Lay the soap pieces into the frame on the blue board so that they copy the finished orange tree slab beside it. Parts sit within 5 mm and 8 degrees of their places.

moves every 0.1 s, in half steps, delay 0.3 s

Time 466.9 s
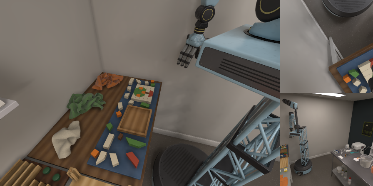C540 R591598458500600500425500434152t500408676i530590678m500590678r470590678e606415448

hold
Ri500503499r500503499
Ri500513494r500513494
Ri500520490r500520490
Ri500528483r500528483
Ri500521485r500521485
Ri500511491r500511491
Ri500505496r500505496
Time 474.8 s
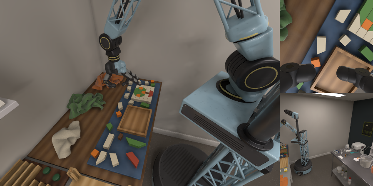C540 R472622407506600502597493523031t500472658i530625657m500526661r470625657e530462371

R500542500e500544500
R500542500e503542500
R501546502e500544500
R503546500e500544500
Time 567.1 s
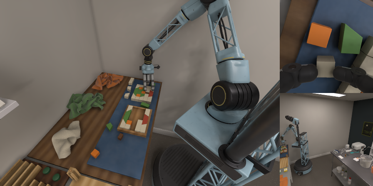C540 R520662474501600494513494401022t500475658i530618663m500520660r470617664e594510451

R496452490500508500500i500496503
R493444477500518500500i500497502r500497502
R483452444500540500500r500498501
R473468415500560500500i500499500r500497502
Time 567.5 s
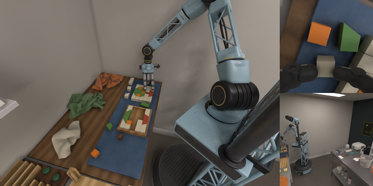C540 R520659474501600494512494401022t500475658i530611668m500520660r470616665e595508450

R469484397500574500500i500499500r500496502
R467492393500576500500i500498501r500496502
R469498394498576501500
R469500397498574501500i500498501m500496499r500497502
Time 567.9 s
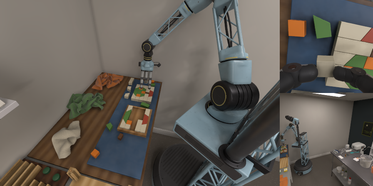C540 R517650464499600494486494401022t500475658i530608670m500520660r470612667e592498439

R471500403497570500500
R472498410499564498500
R474498416500560500500
R477500419500558500500
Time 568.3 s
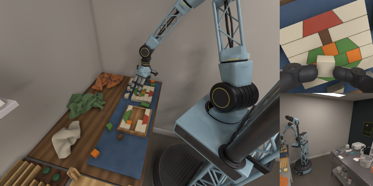C540 R511649442496600496437494423022t500475658i530606671m500520660r470607670e580489423

R477502422498556501500
R477504425498554501500
R478504426500552500500e469494455
R478506426500550500500e474498467
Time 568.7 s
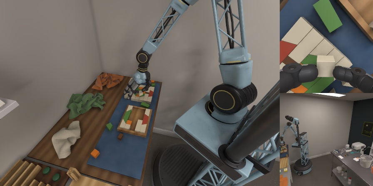C540 R505649425495600498409494458022t500475658i530605671m500520661r470606671e571484409

R478508429498550501500e473500473
R479510431498550501500e471502473
R484510445499538498500e473502476
R491510465499524498500e479504482
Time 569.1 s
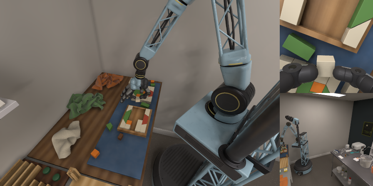C540 R501650409494600500400494495022t500475658i530605671m500520661r470605671e564483399

R495506486498512501500e489502491
Re499500498
hold
R500498500500500500500
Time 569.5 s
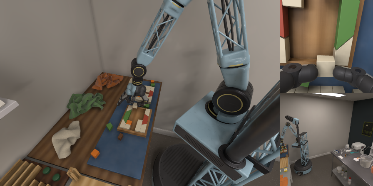C540 R498652398495600502403494522022t500475658i530605671m500520661r470605671e558483393

hold
hold
R499502498
R498504494500498497500
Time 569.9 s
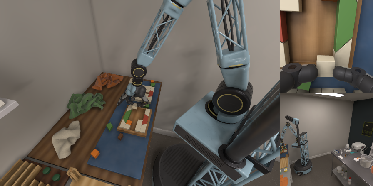C540 R498653398494600501403494524022t500475658i530605671m500520661r470605671e558483393

R498504494
R500506497t500502499i500502499m500496498r500502499
R501512502i500503499
R501518502i500503498r500502498
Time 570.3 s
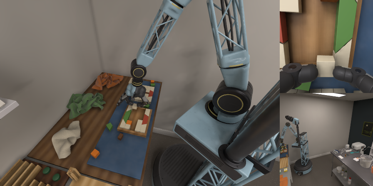C540 R497653397495600502403494524022t500475658i530605671m500520661r470605671e557483393

R500520500i500502499r500502499
R500520500
R500514500i500501499r500502499
R497510503i500501499
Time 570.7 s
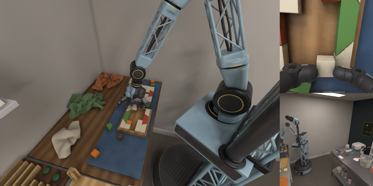C540 R497655397495600501403495523022t500475658i530608670m500520661r470607670e555485393

Rr500501499
R498502504
R498500504
R498500504
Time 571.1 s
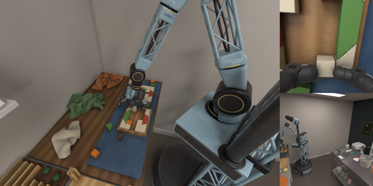C540 R497658397495600502403495523022t500475658i530609669m500520661r470609669e552486394

hold
hold
R500500500t500501500m500497499
Rm500499500
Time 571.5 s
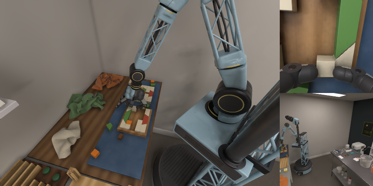C540 R496659398495600502403495523022t500475658i530610668m500520661r470610668e552487394

Rt500499500m500501500
hold
Rt500498500m500502500
Rt500496500i500507496m500505500r500506496
Rt500497500i500511492r500510493
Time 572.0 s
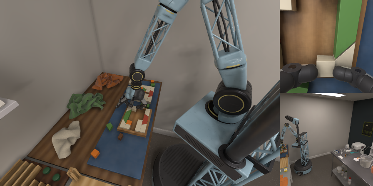C540 R496659398495600502403495523022t500475658i530610668m500520661r470610668e552487394

Rt500499500i500510492r500511492
R500492500r500508493
R501480504i500503497
R509470519r500503497
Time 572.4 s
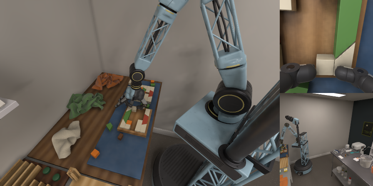C540 R496659398495600502403495523029t500472658i530617664m500524661r470616665e552487394

R519466540r500505496
R535474573500496500500i500505496m500500499e544486517
R549486601i500506495e536490517
R557496620499496498500e524496519
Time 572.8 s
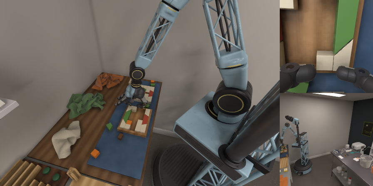C540 R497655399495600502403495523030t500472658i530616665m500525661r470620661e555485394

R560500626499494498500i500505496e518502521
R560498626502494499500i500505496e523504536
R558498624502494499500i500505496e531508550
R560500626502494499500i500505496
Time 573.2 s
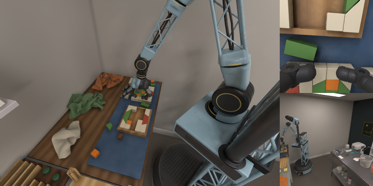C540 R505652418495600501402495521030t500472658i530617663m500525660r470625657e563483398

R560502626
R560504626502496499500
R560508626502494499500
R556516619502494499500
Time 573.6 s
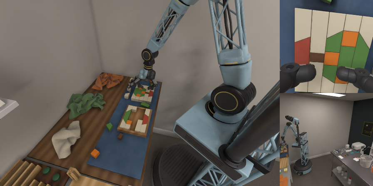C540 R517652444495600500402495517030t500472658i530622659m500525660r470625657e569485408

R550520605502496499500
R535518573
R520514541
R508508515
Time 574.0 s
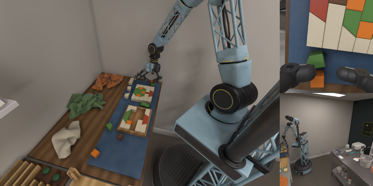C540 R529653469496600500401496513030t500472658i530625657m500525660r470625657e577489422

hold
hold
hold
R500498500500498500500
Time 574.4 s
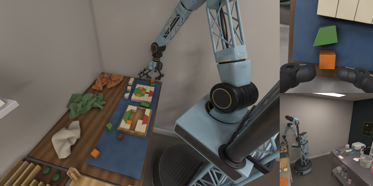C540 R534656480496600500401496512030t500472658i530625657m500525660r470625657e579493429

R500500500
R499510498500502500500
R497524497
R497528497
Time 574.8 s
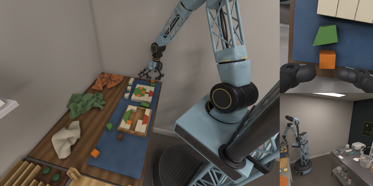C540 R534656480496600501401496512030t500472658i530625657m500525660r470625657e579493429

R497524497
R499512498
hold
hold
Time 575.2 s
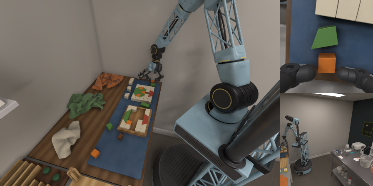C540 R533660480496600501401496513030t500472658i530625657m500525660r470625657e577495431

hold
Rt500503500m500497500
Rt500505500m500495500
Rt500505500
Rt500504500m500495500
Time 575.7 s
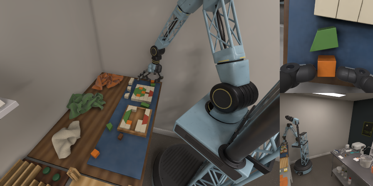C540 R533662480496600501401496513030t500472658i530625657m500525660r470625657e576496432

Rt500499500m500499500
Rt500500499i500498502m500497499r500498502
Ri500494505m500496498r500494505
Rt500502499i500493506m500495498r500493506
R500494500i500493506r500493506
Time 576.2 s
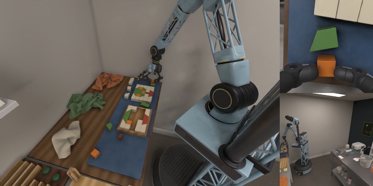C540 R533662480496600501401496513022t500476658i530625657m500521660r470625657e576496432

R500480500t500503499i500492506r500492506
R499462496500502500500i500494504
R495448486500508500500i500497502r500497502
R484448463500520500500i500496502r500496502
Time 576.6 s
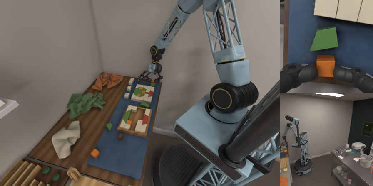C540 R533661480496600501401496513022t500475658i530618663m500520660r470618663e576496431

R469458431500536500500i500495503r500496503
R459474408500548500500i500495503r500495503
R458490401499552498500i500496503r500496503
R460498405499550498500i500497502r500498501
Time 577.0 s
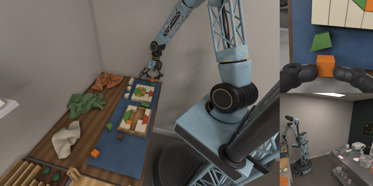C540 R531651475496600501403496522022t500475658i530611668m500520660r470611668e578490424

R461500409499548498500r500498501
R462500411500546500500
R462500414500546500500
R463500413498546501500
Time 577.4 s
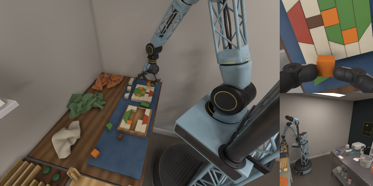C540 R523649455497600502417496555022t500475658i530606671m500520660r470607670e570485409

R462498414498546501500
R463500413500546500500
R462500414500546500500
R462500414500546500500
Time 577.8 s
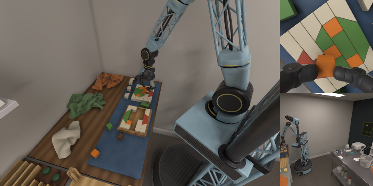C540 R516649437498600503440496580022t500475658i530605671m500520660r470606671e563482397

R463500415498546501500
R462502414498546501500
R462504414499546498500
R463506413499546498500
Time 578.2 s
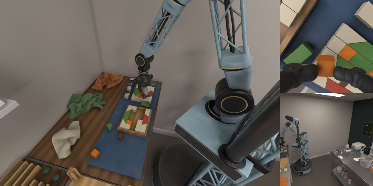C540 R508649419499600504469496595022t500475658i530605671m500520660r470606671e557481384

R462510411500546500500
R463512413498546501500
R472512434498534501500
R483510462498522501500
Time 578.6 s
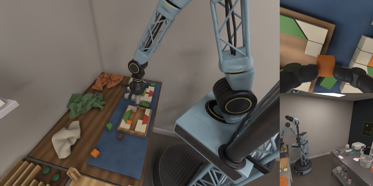C540 R501650401501600503502497600022t500475658i530605671m500520660r470606671e551482372

R494504484
R499500496500502500500
hold
hold
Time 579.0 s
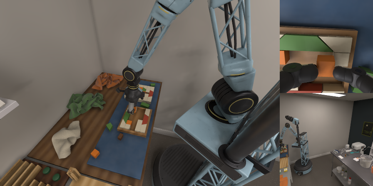C540 R496653389501600503524497597022t500475658i530605671m500520660r470606671e547484362

R500502503498500501500
R500504503497500503500
R500504503i500501499m500497499r500501499
R501506502i500502499
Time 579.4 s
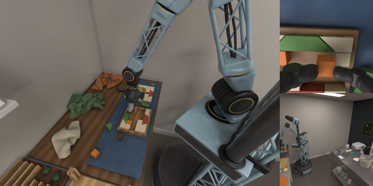C540 R496653389501600503524497597022t500475658i530605671m500520660r470606671e546484362

R500512500i500502498r500502499
R500518500i500502498r500502499
R500520500i500502499r500502499
R501520502t500502499r500502499
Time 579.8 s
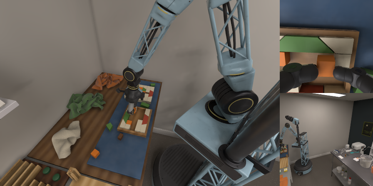C540 R496654389500600501524499597022t500476658i530607670m500520660r470606670e546484364

R501516502i500502499
R498510504r500501499
R498504504
R498500504
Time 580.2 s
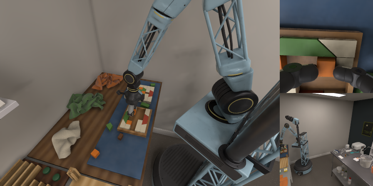C540 R496658390500600501524498597022t500476658i530609669m500520660r470609669e543486365

R498500504
R498498504
hold
hold
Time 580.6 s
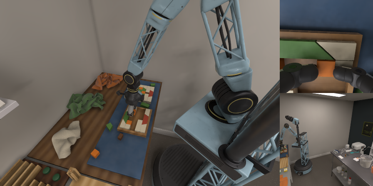C540 R495659390500600501524499597022t500476658i530610668m500520660r470609668e541487365

R501500502
hold
Rt500502499m500498499r500501500
R501502502t500501500m500499500r500501500
Rt500499500m500501500r500499500
hold
R500500500t500499500m500502500
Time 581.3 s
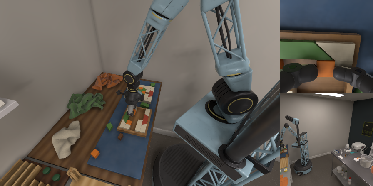C540 R495659391500600501524499597022t500475658i530610668m500520660r470610668e541487366

Rt500499500m500502500
Rt500497500i500502499m500505500r500503499
Ri500508494r500508495
Rt500498500i500511492r500510493
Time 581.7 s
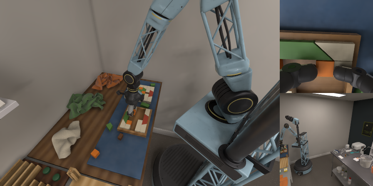C540 R495659391500600501524499597024t500474659i530610668m500521660r470609668e541487366

Ri500510492r500510492
R500492500i500507494r500508493
R503484503r500505496
R512474511500504500500i500503498r500503498
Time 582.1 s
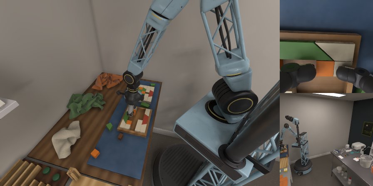C540 R495659391500600501524499597030t500472658i530616664m500525660r470616664e541487366

R527472522502508499500t500501500r500502499
R550482539502516499500
R570496556502524499500
R578508562502526499500
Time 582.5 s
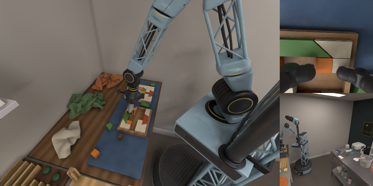C540 R496656392500600501525498597031t500471658i530624657m500526660r470624657e544485365

R571512557504524499500
R550512539503516497500r500501499
R527510522502508499500
R511506509502504499500
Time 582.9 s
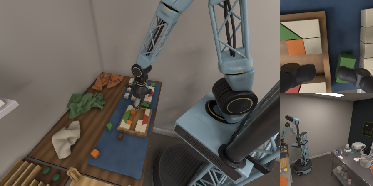C540 R508655402501600502539497592030t500472658i530625657m500526660r470624658e549483369

hold
R502500499r500502498
hold
R500502500
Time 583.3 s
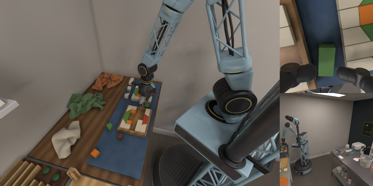C540 R515657407502600503546496589030t500472658i530625657m500526660r470623658e549483372

R498514501
R498524501
R500528503
R500520500
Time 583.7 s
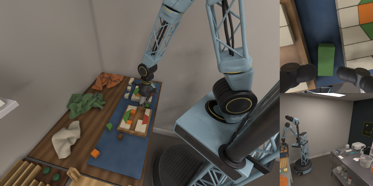C540 R516657407502600504546496589030t500472658i530625657m500526660r470623659e549483372

R502512499
hold
hold
R501504502500502500500t500499501
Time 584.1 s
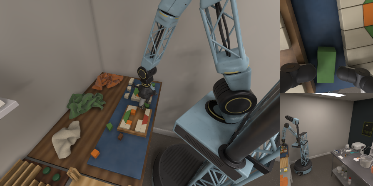C540 R515662408502600504546495589030t500473658i530624657m500526660r470623659e544486374

Rt500498501
hold
hold
R500504500t500502501m500496500r500502498
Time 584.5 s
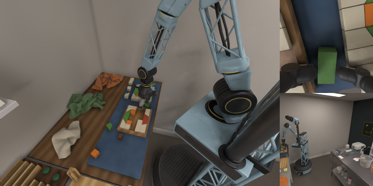C540 R515662407502600503546496588029t500473657i530624657m500526660r470623659e545486375

Rt500504501m500495500
Rm500495500
Rt500503501m500495500
Rt500499501m500500499
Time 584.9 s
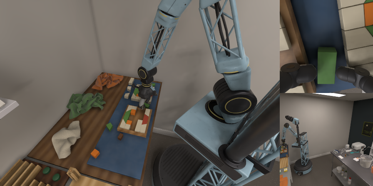C540 R515662407502600503547496588027t500474657i530624657m500524660r470623659e545486375

Rt500499500i500499501m500497498r500501499
Ri500496503r500499501
Rt500501500i500495504m500496499r500497502
Ri500495504r500497502
Ri500493506m500497499r500497502
